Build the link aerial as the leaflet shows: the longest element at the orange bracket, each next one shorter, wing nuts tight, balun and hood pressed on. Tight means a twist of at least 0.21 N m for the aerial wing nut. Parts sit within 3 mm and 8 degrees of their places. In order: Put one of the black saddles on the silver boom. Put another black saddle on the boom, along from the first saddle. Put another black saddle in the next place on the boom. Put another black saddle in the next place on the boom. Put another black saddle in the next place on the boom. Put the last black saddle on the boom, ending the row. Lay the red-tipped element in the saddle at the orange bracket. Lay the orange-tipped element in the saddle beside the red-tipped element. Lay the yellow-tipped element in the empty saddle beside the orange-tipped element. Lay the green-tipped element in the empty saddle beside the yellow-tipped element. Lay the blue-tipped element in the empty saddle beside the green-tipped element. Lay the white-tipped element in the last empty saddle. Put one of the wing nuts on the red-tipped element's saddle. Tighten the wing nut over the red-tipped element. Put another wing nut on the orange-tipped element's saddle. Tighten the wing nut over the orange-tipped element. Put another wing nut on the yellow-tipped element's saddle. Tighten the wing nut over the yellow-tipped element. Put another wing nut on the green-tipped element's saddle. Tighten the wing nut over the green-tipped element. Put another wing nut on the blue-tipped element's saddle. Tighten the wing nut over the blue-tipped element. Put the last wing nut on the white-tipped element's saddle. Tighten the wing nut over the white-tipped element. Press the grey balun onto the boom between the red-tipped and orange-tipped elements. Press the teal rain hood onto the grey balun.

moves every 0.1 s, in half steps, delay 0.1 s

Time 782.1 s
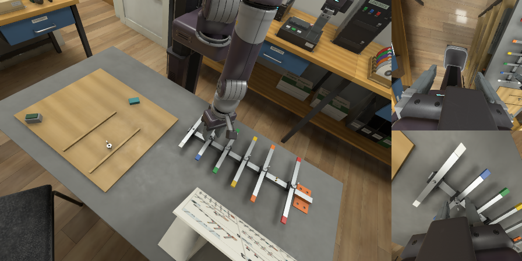C555 R536637343500600500587500549038e534512362 L619572422500600501445501416094e591481476

R500498502500394500500
R500498504500394500500
R500498504498392500500
R500498502498392500500
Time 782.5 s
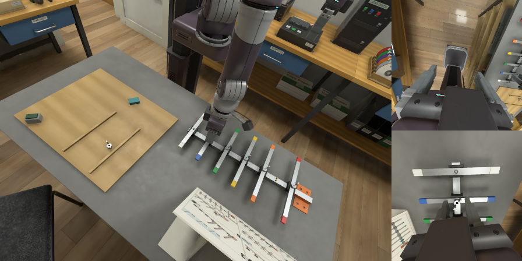C555 R536637343500600500525500597038e534512362 L619572422500600501445501416094e591481476

R500498502500394502500
R500498502500394502500
R500498504500392500500
R500498504500392500500
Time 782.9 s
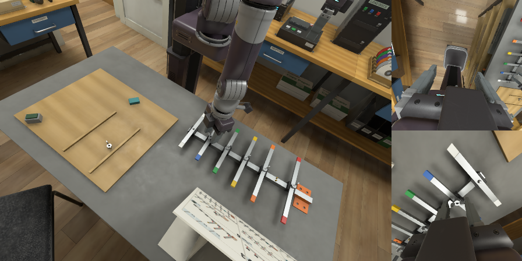C555 R536637343500600500447500585038e534512363 L619572422500600501445501416094e591481476

R500498502500392500500
R500498502500394502500
R500498502500394502500
R500498502500392500500
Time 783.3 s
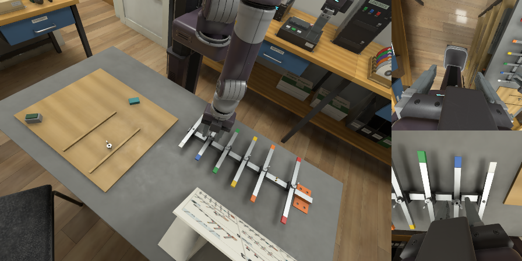C555 R536637343500600500402500519038e534512363 L619572422500600501445501416094e591481476

R500498504500394500500
R500498504498394500500
R500498502498392502500
R500498502500392502500
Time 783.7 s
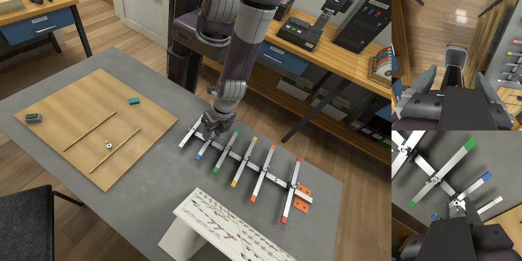C555 R536637343500600500419500442038e534512363 L619572422500600501445501416094e591481476

R500498502500394502500
R500498502500392500500
R500498504500392500500
R500498504498394500500
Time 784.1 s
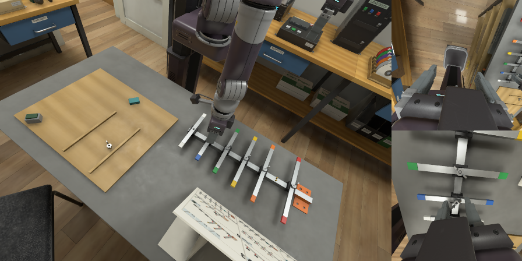C555 R536637343500600500478500402038e534512363 L619572422500600501445501416094e591481476

R500496502498392500500
R500496502500392502500
R500498502500394502500
R500498502498394500500
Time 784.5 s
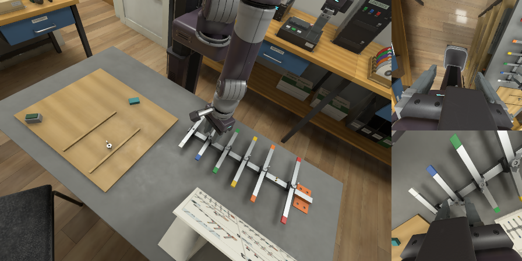C555 R536637343500600500564500424038e534512363 L619572422500600501445501416094e591481476

R500498502498400500500
R500498504500438500500
hold
R500498502
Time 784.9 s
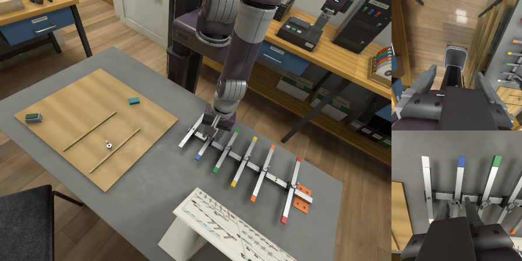C555 R536637343500600500598500480038e534512363 L619572422500600501445501416094e591481476

R500498502498500500462
hold
hold
R500498502500502500500
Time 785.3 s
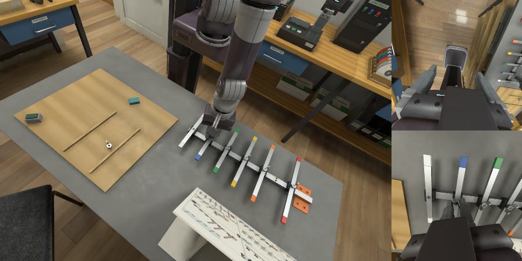C555 R536637343500600500598500482018e534512363 L619572422500600501445501416094e591481476

hold
hold
R500498502500544500500
R500498502500590500500
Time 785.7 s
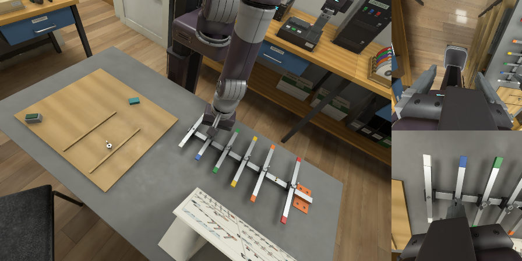C555 R536637343500600500598500481002e534512363 L619572422500600501445501416094e591481476

R500498502500606498500
R500498502500608498500
R500498502502608498500
R502498502502608498500
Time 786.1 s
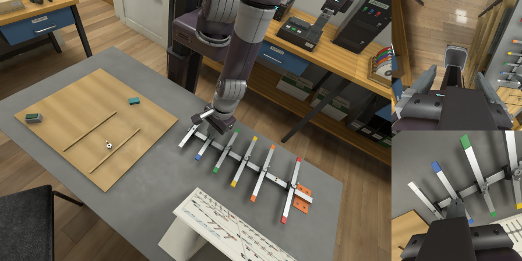C555 R536637343500600499567499426002e534512363 L619572422500600501445501416094e591481476

R502498502500608498500e500502504 Le500500498
R502498502500608498500
R502498502500608498500
R502498502500610498500
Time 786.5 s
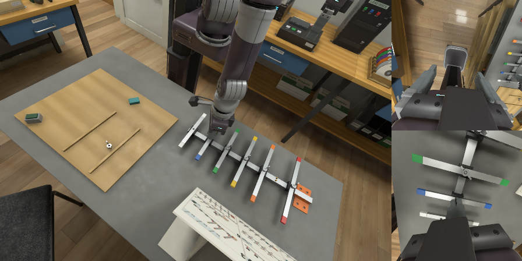C555 R535637343499600500482500402002e534512363 L619572422500600501445501416094e591481476

R502498500498608498500
R502498500498606498500
R500498500498608498500
R500498500498608498500
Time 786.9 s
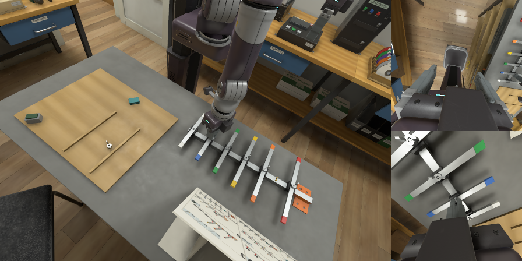C555 R536637343499600501416500446002e534512363 L619572422500600501445501416094e591481476

R500498502498608498500
R500498502498608500500
R500498502498608500500
R500498502498606500500
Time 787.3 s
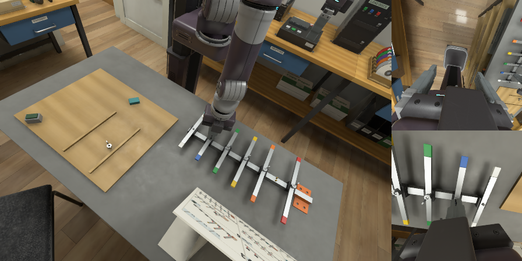C555 R536637343500600501403500525002e534512362 L619572422500600501445501416094e591481476

R500498502498606500500
R500498502498606500500
R500498502498608500500
R500498502500608500500
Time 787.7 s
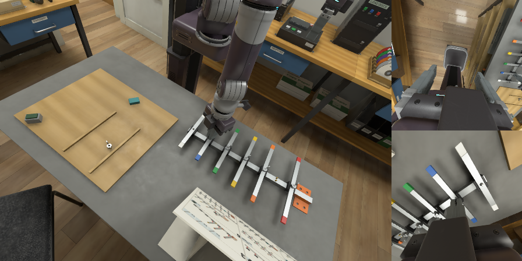C555 R536637343500600500452500588002e534512362 L619572422500600501445501416094e591481476

R500498502500608500500
R500498502500606500500
R500498502498606500500
R500498504498608500500
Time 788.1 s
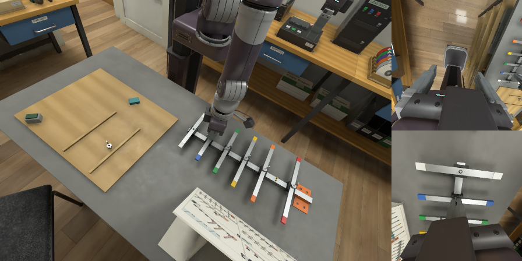C555 R536637343500600500531500595002e534512362 L619572422500600501445501416094e591481476

R500498504500608498500
R500498504500600498536e498502506 Le500500498
R500498502500564500500
hold
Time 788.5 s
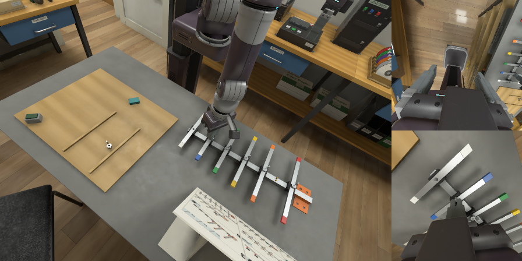C555 R536637343500600500590500544011e534512362 L619572422500600501445501416094e591481476

hold
R500498502498492500500
R500498504498454500500
R500498504500414500500
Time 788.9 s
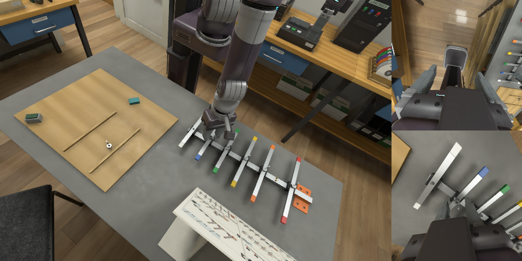C555 R536637343500600500593500537038e534512363 L619572422500600501445501416094e591481476

R500498504500396500500
R500498502500392500500
R500498502500392502500
R500498502500392502500
